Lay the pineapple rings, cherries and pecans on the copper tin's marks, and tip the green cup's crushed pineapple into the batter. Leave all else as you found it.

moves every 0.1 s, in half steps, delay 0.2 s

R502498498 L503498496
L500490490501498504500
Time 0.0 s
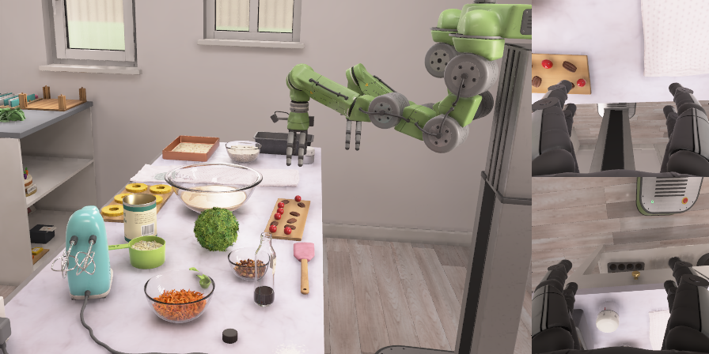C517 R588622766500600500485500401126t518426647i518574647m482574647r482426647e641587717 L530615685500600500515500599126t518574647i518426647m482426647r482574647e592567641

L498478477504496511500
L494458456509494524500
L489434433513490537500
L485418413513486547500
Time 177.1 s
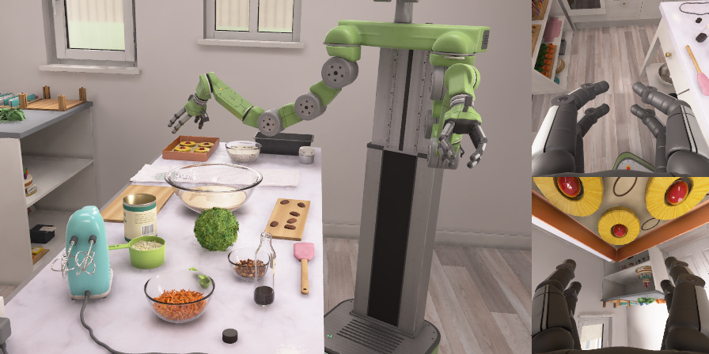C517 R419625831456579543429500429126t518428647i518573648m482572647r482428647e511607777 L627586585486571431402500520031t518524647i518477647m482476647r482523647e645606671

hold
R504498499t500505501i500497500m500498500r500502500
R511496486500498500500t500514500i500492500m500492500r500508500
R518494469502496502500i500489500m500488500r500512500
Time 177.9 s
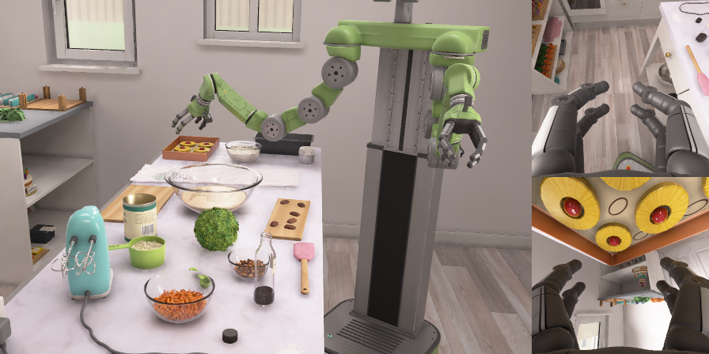C517 R425624820453577542433499426103t518441647i518560647m482559647r482441647e517614771 L627586585486571431402501520031t518524647i518477647m482476647r482523647e645606671

R560486381499482504500t500505500i500490500m500489500r500511500
R560486383499482504500t500507500i500490499m500489496r500511496
R560486383500480502500t500508500i500490495m500489492r500512492
R560486381500478502500t500508500i500489490m500488486r500512486
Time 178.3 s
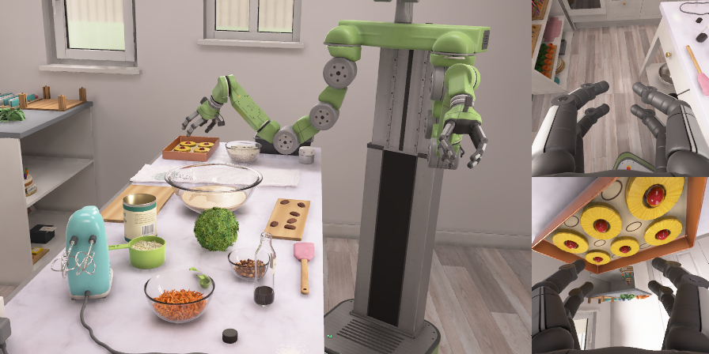C517 R436621795445575536443497418084t518448647i518548647m482545646r482455646e529622760 L627586585486571431402501520031t518524647i518477647m482476647r482523647e645606671

R560486381498478502500t500508496i500487485m500488487r500511487
R560484381498476502500t500509493i500489488m500489492r500510492
R560484381498474502500t500509490i500490493m500490497r500510497
R560486381498472502500t500511487i500490498m500494499r500506499
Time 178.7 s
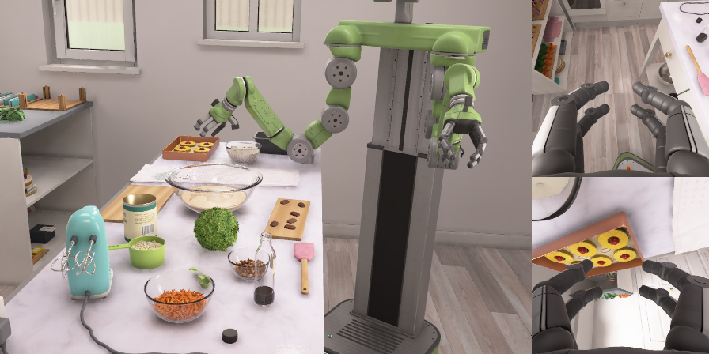C517 R448618770439574527456496410057t518459643i518532633m482530632r482470632e540627752 L627586585486571431402501520031t518524647i518477647m482476647r482523647e645606671

R558486383498470500500t500510490i500494499m500495499r500506499
R558486383498468498500t500508495i500495500
R558486383498468498500t500506499i500498500m500498500r500502500
R558486383498466498500t500505500
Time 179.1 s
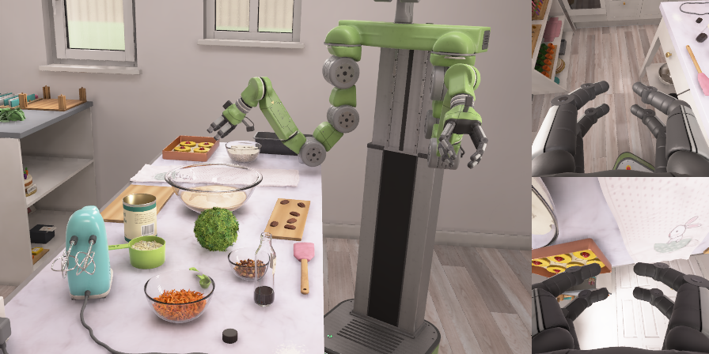C517 R460615745434574513476496403036t518471631i518523631m482523630r482477630e549628747 L628587585486571431402500520031t518524647i518477647m482476647r482523647e645606671

R558486381498464498500t500505500
R558486381497464495500
R558486383499464494500
R558484383499462494500
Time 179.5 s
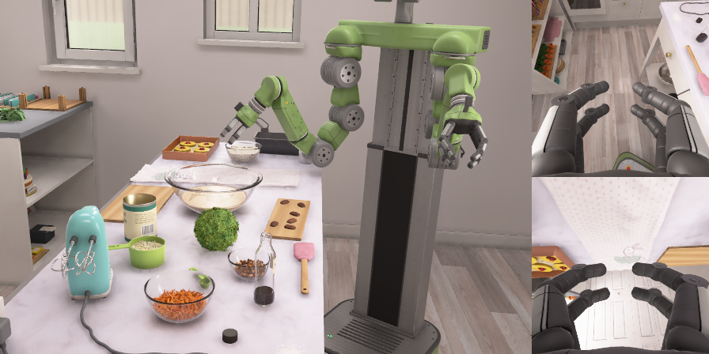C517 R472612719434575496500495400029t518477631i518522631m482522631r482478631e554627743 L628587585486571431402500520031t518524647i518477647m482476647r482523647e645606671

R558486383499462494500
R558486383501464494500
R558486381502464492500
R558486381502464492500
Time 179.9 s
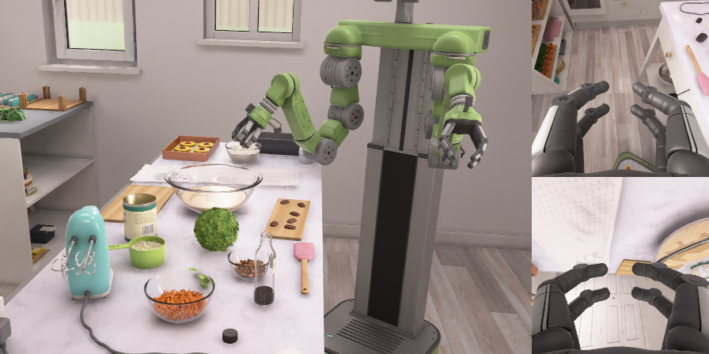C517 R483610694440578481525496403028t518478631i518522631m482522631r482478631e554623737 L628587585486571431402500520031t518524647i518477647m482476647r482523647e645606671

R556486381504466493500
R556486381504466493500
R558488381504468491500
R558490381506470491500
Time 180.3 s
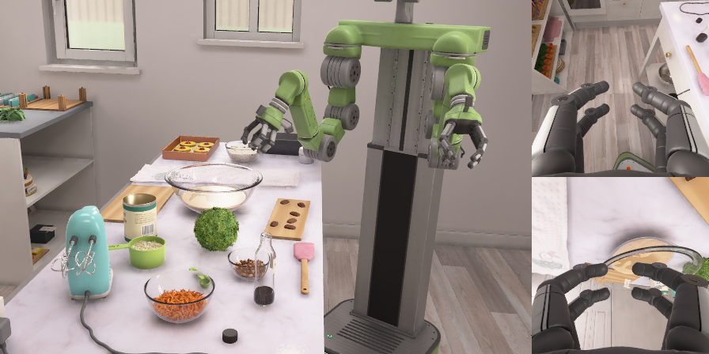C517 R495607669451582471547497412028t518478631i518522631m482522631r482478631e553617726 L628587585486571431402500520031t518524647i518477647m482476647r482523647e645606671

R558494381505472493500
R558500381505474493500
R556510383507476493500
R555522385507478493500
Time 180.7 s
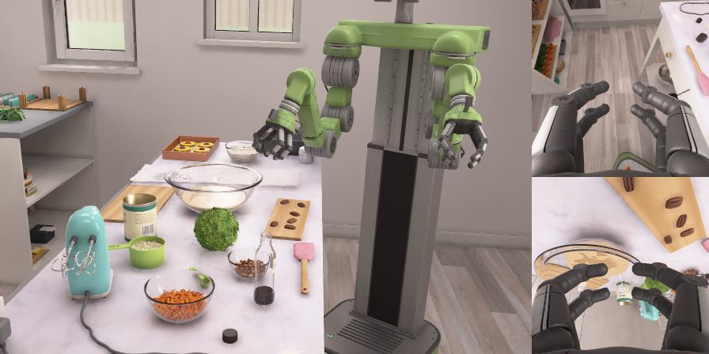C517 R507607643462586467563498422028t518478631i518522631m482522631r482478631e552610712 L628587585486571431402500520031t518524647i518477647m482476647r482523647e645606671

R551542396507480493500
R544562411505484495500
R534578431503488496500
R526580450502490498500
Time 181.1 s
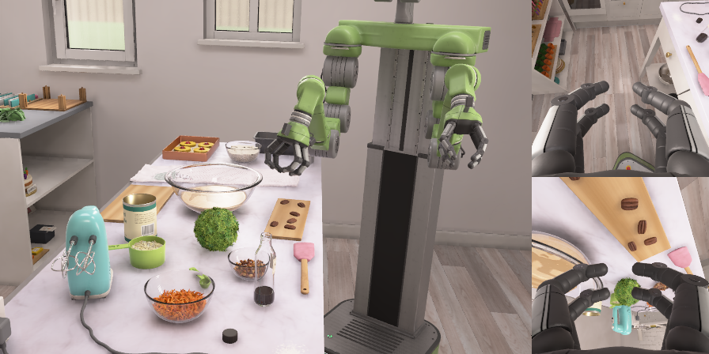C517 R517616621470590468573500432028t518478631i518522631m482522631r482478631e554608699 L628587585486571431402500520031t518524647i518477647m482476647r482523647e645606671

R516566469
R509544484498496498500
R503522495
hold
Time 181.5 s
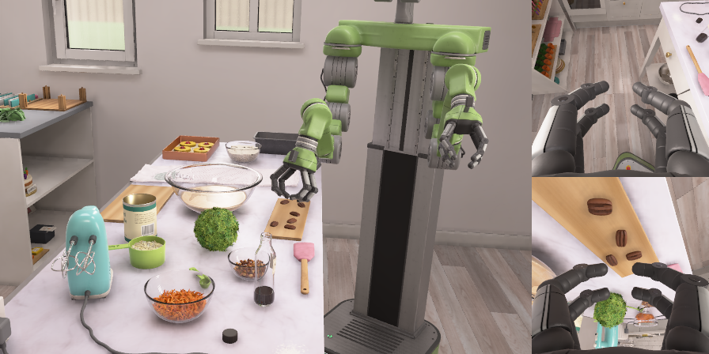C517 R521630613472591469576501435028t518478631i518522631m482522631r482478631e556612697 L628587585486571431402500520031t518524647i518477647m482476647r482523647e645606671

hold
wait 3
R499500504
R499500506
hold
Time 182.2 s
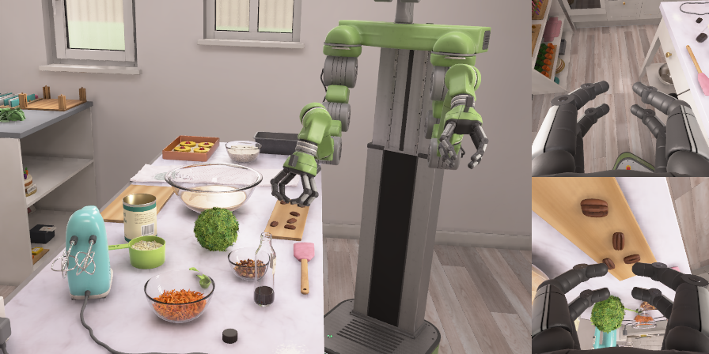C517 R521631613473591468576500435028t518478631i518522631m482522631r482478631e556612698 L628587585486571431402500520031t518524647i518477647m482476647r482523647e645606671

hold
hold
R500510502
R498522502
R498538502
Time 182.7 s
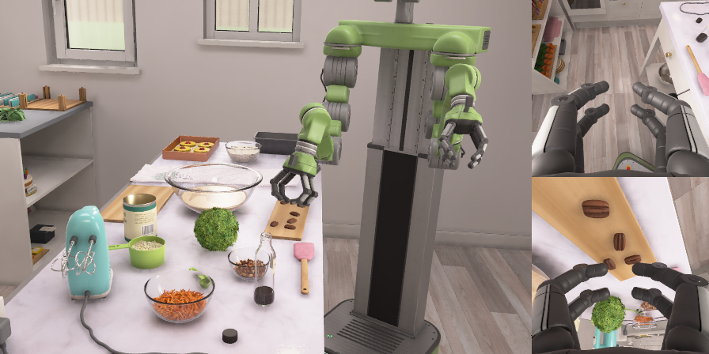C517 R521631613473591468576500435028t518478631i518522631m482522631r482478631e556613698 L628587585486571431402500520031t518524647i518477647m482476647r482523647e645606671

R498546502500500502500
R500546502
R500538502
R500524502
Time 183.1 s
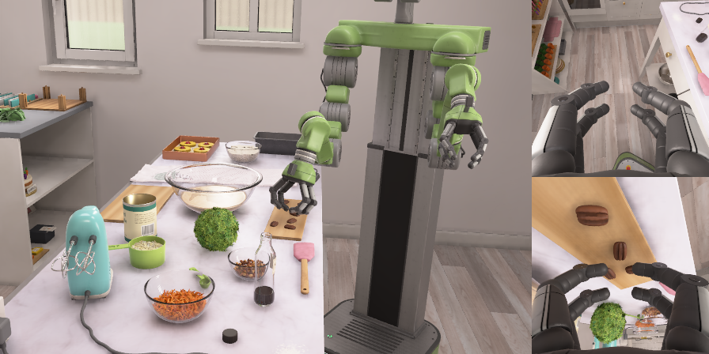C517 R521640613472591468576501435028t518478631i518522631m482522631r482478631e556616700 L628587585486571431402500520031t518524647i518477647m482476647r482523647e645606671

R499514504
hold
hold
hold
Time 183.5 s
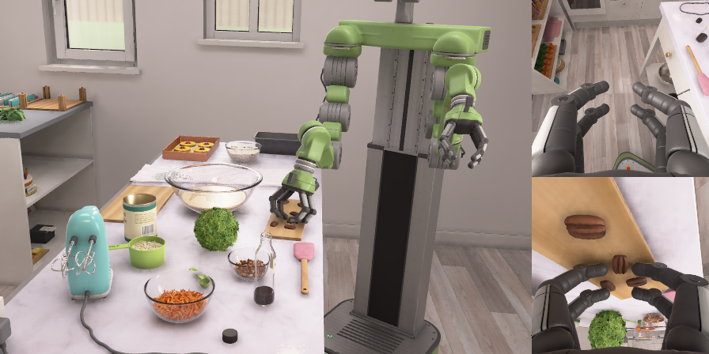C517 R521644613472590468576500435028t518478631i518522630m482522631r482478631e556617701 L628587585486571431402500520031t518524647i518477647m482476647r482523647e645606671

R502504502t500504500i500495501m500494500r500506500
R502502502t500510500i500489501m500489500r500511500
R499502504t500510500m500489500r500511500
Rt500507500i500495500m500495500r500505500
Rt500497499i500499499m500499499r500501499
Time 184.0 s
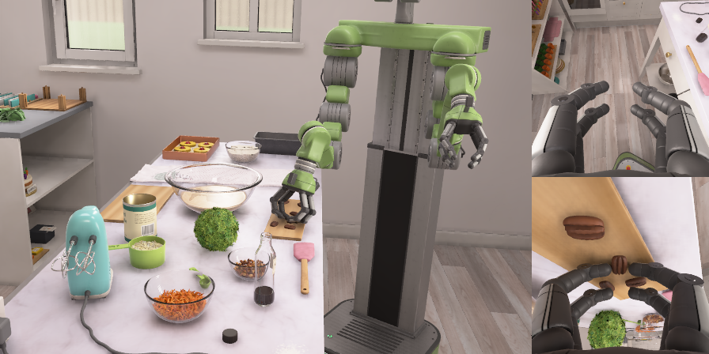C517 R521644613472591468576500435014t518485631i518515631m482514631r482486631e557617701 L628587585486571431402500520031t518524647i518477647m482476647r482523647e645606671

Rt500498498i500495497m500498498r500502498
Rt500499498i500493496m500496497r500504497
Rt500501499i500495498
Rt500504499i500494498m500495498r500505498
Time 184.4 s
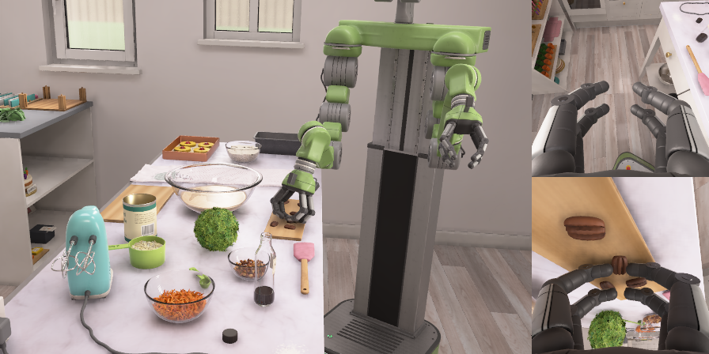C517 R521644613472591468576500435014t518484629i518514629m482511629r482489629e556617701 L628587585486571431402500520031t518524647i518477647m482476647r482523647e645606671

hold
Ri500493498
Rt500504499
hold
R500500502
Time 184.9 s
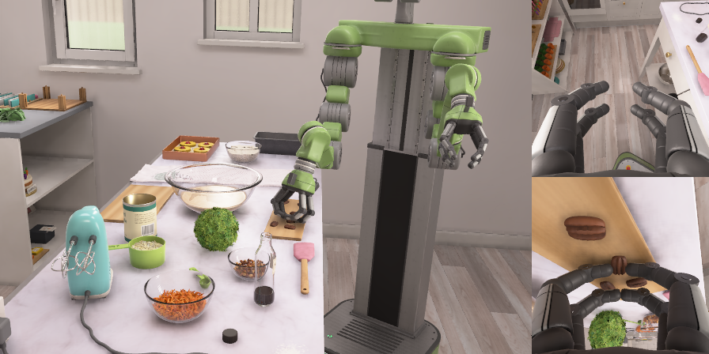C517 R521644613472591468576500435014t518484630i518514630m482507628r482493628e556617701 L628587585486571431402500520031t518524647i518477647m482476647r482523647e645606671

R500496502
R499486504
R496460507m500500501r500500501
R495434517498504500500t500502499i500496498m500502501r500498501
R484410540498510500500m500502501r500498501
R473398566498516502500
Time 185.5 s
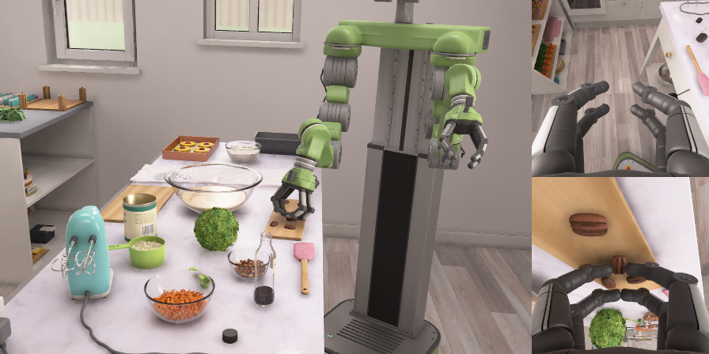C517 R520639613472590468576500435014t518484630i518514631m482507628r482493628e556616700 L628587585486571431402500520031t518524647i518477647m482476647r482523647e645606671

R459406594496526501500i500495498m500499500r500500501
R450424617494534501500t500503499r500501500
R443450633494538501500i500494497r500502499
R439470643494542501500t500504498m500498499
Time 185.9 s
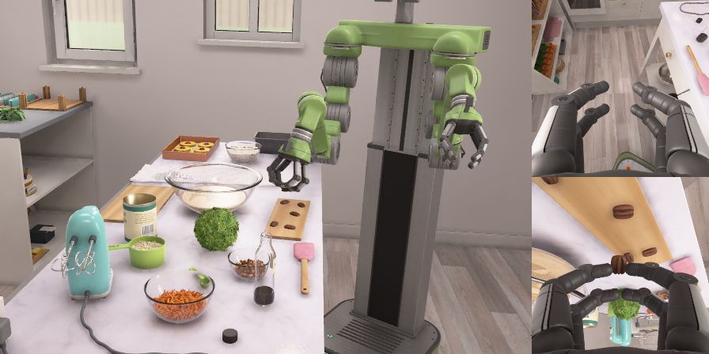C517 R514619629467589469566498425014t518484630i518514631m482508629r482491629e553613706 L628587585486571431402500520031t518524647i518477647m482476647r482523647e645606671

R436484646494548501500i500493496r500502499
R436490646495552503500r500502499
R436498646495554503500
R434506646496556501500
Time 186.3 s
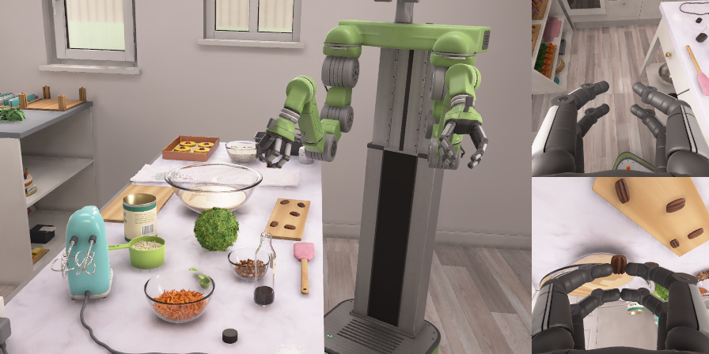C517 R501613658458587475540493409013t518484630i518514631m482507628r482493628e553616722 L628587585486571431402500520031t518524647i518477647m482476647r482523647e645606671

R434512646498558502500
R436514646498560502500
R436512648498562502500
R436512646498564500500
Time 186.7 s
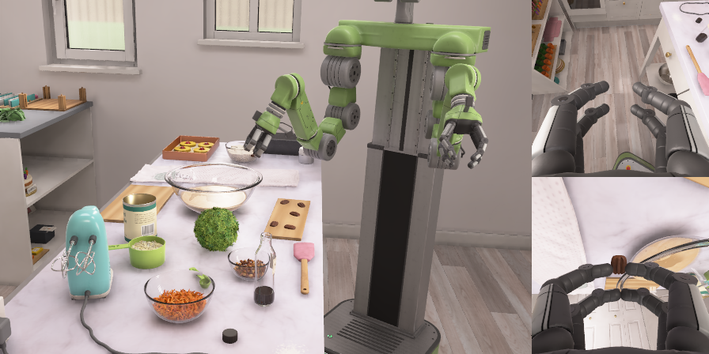C517 R488615689450586490502490401013t518484630i518514631m482507628r482493628e554619734 L628587585486571431402500520031t518524647i518477647m482476647r482523647e645606671

R434514646500564500500
R434514646500564500500
R434512648500564498500
R434512648500562498500
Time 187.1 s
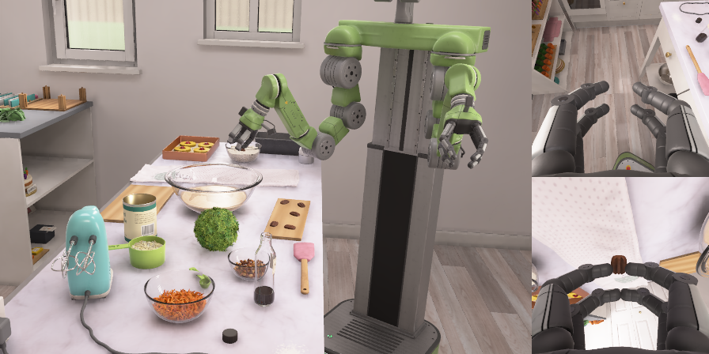C517 R475617719450586511459488410013t518484630i518514631m482507628r482493628e550619740 L628587585486571431402500520031t518524647i518477647m482476647r482523647e645606671

R434512648500560498500
R436512646499558496500
R436510648499556496500
R434510648501554496500
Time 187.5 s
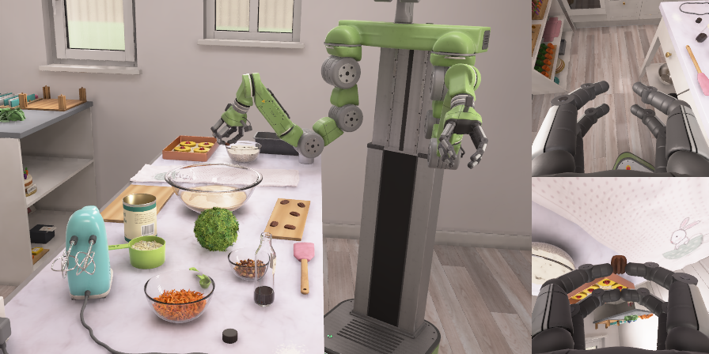C517 R461620750461587530424488436013t518484630i518514631m482507628r482493628e538617745 L628587585486571431402500520031t518524647i518477647m482476647r482523647e645606671

R434512648501552494500
R434514648499550494500
R436514650499548494500
R436516648499544494500
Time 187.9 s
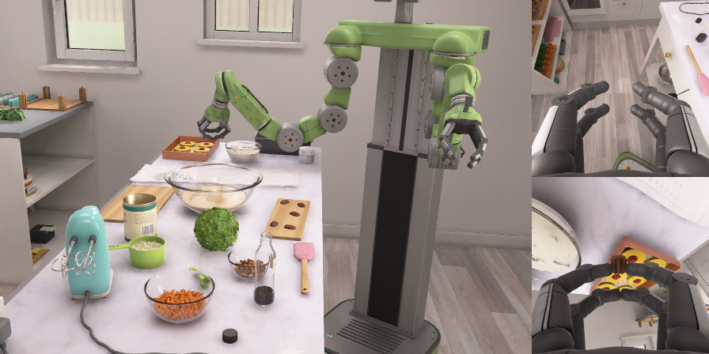C517 R448623781480589540405493469013t518484630i518514631m482507628r482493628e520613755 L627587585486571431402500520031t518524647i518477647m482476647r482523647e645606671

R439516643499540494500
R445514632499536496500
R460508600500526498500
R475504566502516500500
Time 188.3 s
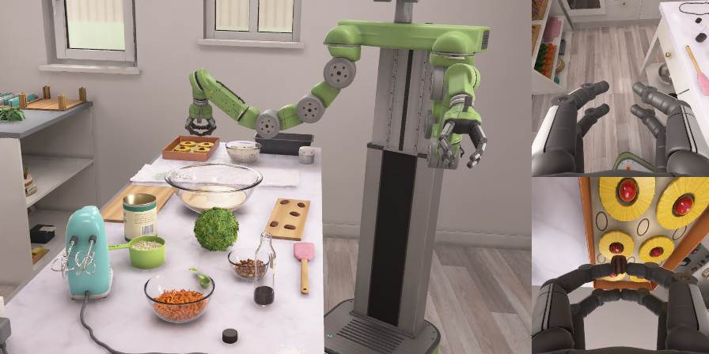C517 R435627811499591542400499500013t518484630i518514631m482507628r482493628e503599770 L627586585486571431402500520031t518524647i518477647m482476647r482523647e645606671

R489500533502508502500
R498498510
Rt500503499r500501500
Rt500502500i500495497m500501501r500498501
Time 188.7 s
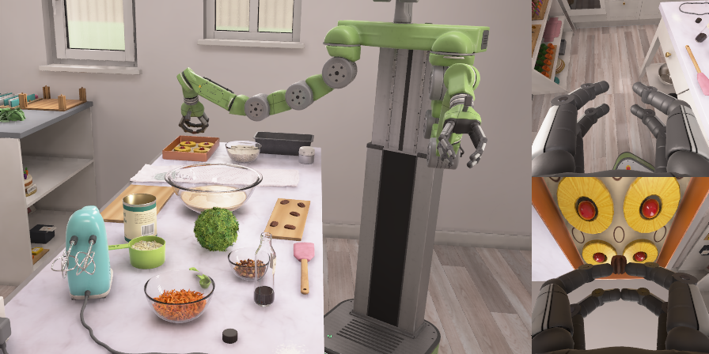C517 R430628823505591542401500511013t518484630i518514631m482507628r482493628e498592774 L627586585486571431402500520031t518524647i518477647m482476647r482523647e645606671

R502498500500500500500m500502501
hold
R504502501
R504510501
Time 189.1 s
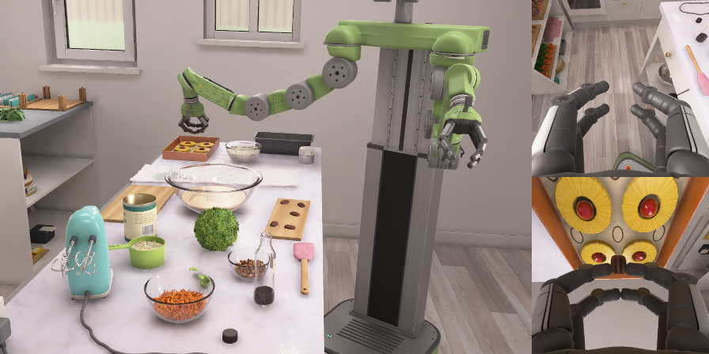C517 R430628823505591542401500511014t518483631i518513631m482508629r482492629e498592774 L627586585486571431402500520031t518524647i518477647m482476647r482523647e645606671

R504522501
R504534499
R504542499
R504546501498500500500
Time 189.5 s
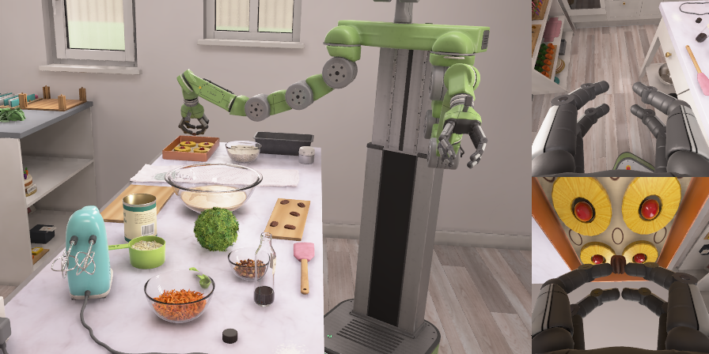C517 R430632823505591542401500511014t518483631i518513631m482509629r482491629e499594774 L627586585486571431402500520031t518524647i518477647m482476647r482523647e645606671

R504542501
R504532501
R504522499
R504512501
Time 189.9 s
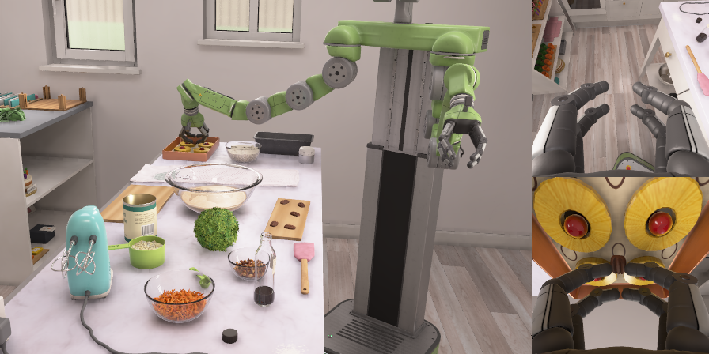C517 R430641823505591541401501511014t518483631i518513631m482509629r482491629e500596774 L627586585486571431402500520031t518524647i518477647m482476647r482523647e645606671

R502504500
hold
hold
hold
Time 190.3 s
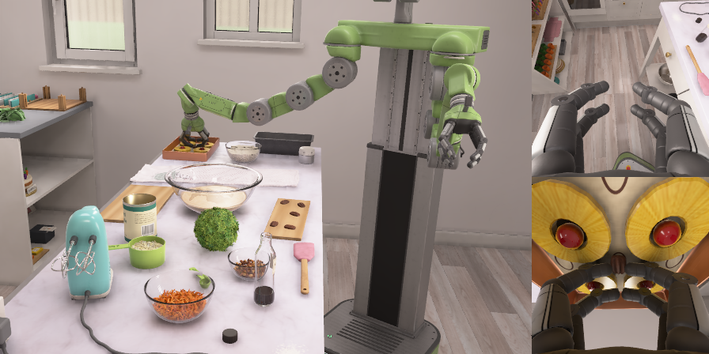C517 R430644823505591541401501511014t518483631i518513631m482509629r482491629e500596774 L627586585486571431402500520031t518524647i518477647m482476647r482523647e645606671

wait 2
R504496499
R505496497
hold
Rt500503498i500496498
hold
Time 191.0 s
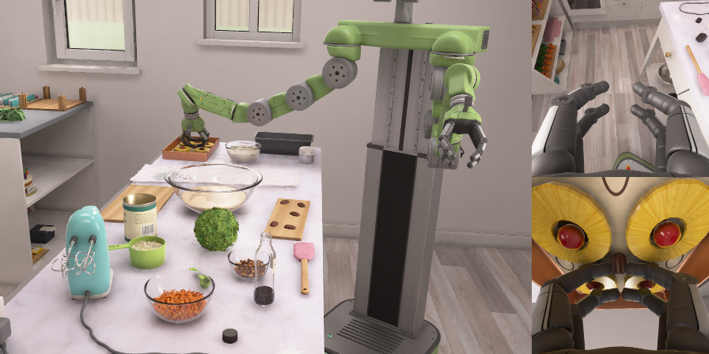C517 R431644822505591541401500511014t518483631i518513631m482509629r482491629e501597773 L627586585486571431402500520031t518524647i518477647m482476647r482523647e645606671

Rt500502499i500497499
R504500501t500501500i500499500
Rt500499501i500501500
Rt500498500m500502500r500498500
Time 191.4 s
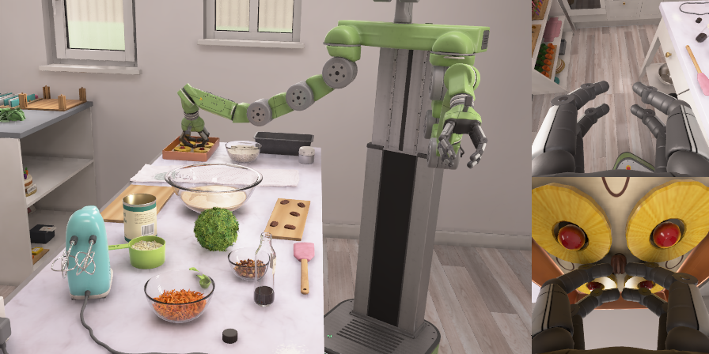C517 R431644822505591541401500511014t518484631i518514631m482509629r482491629e501597773 L627586585486571431402500520031t518524647i518477647m482476647r482523647e645606671

Rt500497500i500502500m500503500r500497500
Rt500497500i500503500m500504500r500496500
Rt500495500i500506500m500508501r500492501
R502490500t500491500i500511500m500513501r500487501
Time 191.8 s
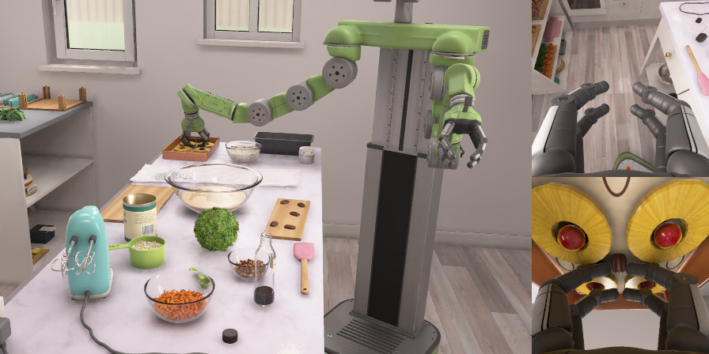C517 R431644823505591541401500511018t518481631i518515631m482511629r482489629e501597773 L627586585486571431402500520031t518524647i518477647m482476647r482523647e645606671

R502478498t500491501i500512500m500514501r500486501
R505458493502498502500m500511501r500489501
R512442480502496502500t500498500i500504500
R523438454503490505500t500500499m500503500
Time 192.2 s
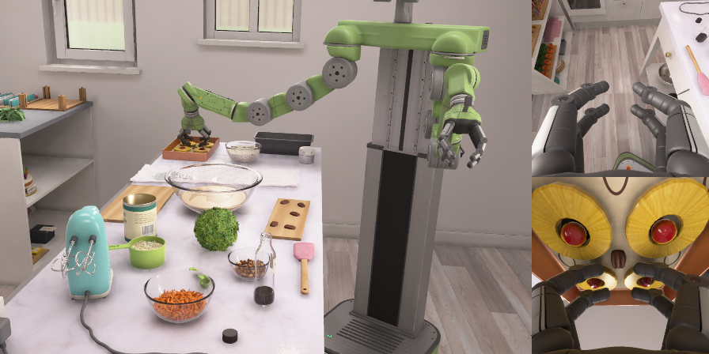C517 R431640822504591542401500510039t518471632i518527631m482525630r482475630e501597773 L627586585486571431402501520031t518524647i518477647m482476647r482523647e645606671

R533442425503484507500
R545456397504476509500t500501499
R550466379504472509500
R556476372504470509500
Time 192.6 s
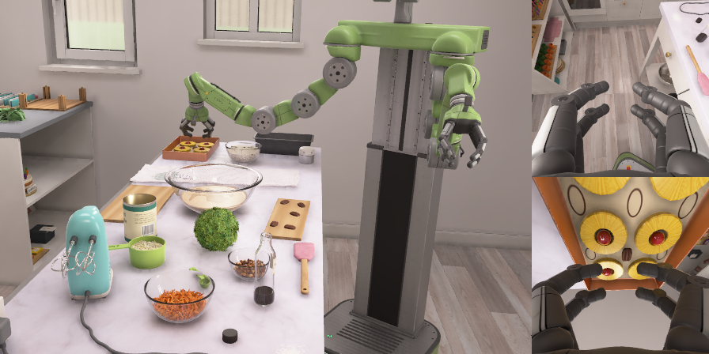C517 R436628807494590544400494499040t518472631i518528631m482528631r482472631e508607765 L627586585486571431402501520031t518524647i518477647m482476647r482523647e645606671

R554478372504468509500
R554482372502466509500
R555486374503466507500
R555490374501466504500
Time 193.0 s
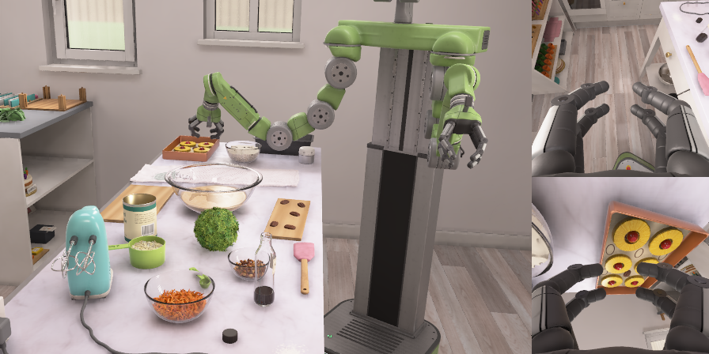C517 R446624780476587543404486475040t518472631i518528631m482528631r482472631e522617752 L627587585486571431402501520031t518524647i518477647m482476647r482523647e645606671

R558492373501464504500
R560492373502462502500
R560494373502460502500
R561494376500458500500
